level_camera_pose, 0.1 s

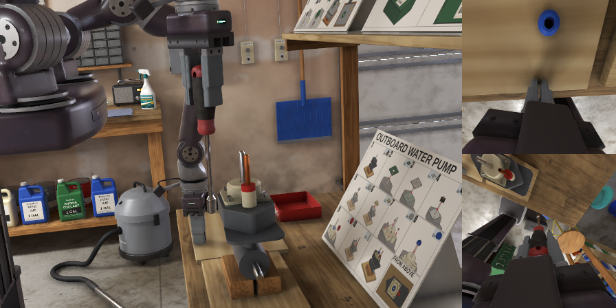R -48 101 805, -1 100 0, 68 1 -73, 32. L -115 508 1264, 1 100 0, -12 0 -99, 9. Base. Camera 533, -2 23 97, 100 7 0
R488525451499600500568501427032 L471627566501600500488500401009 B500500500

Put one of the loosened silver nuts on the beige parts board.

R488525451499600500568501427023 L472627566501600500488500401019
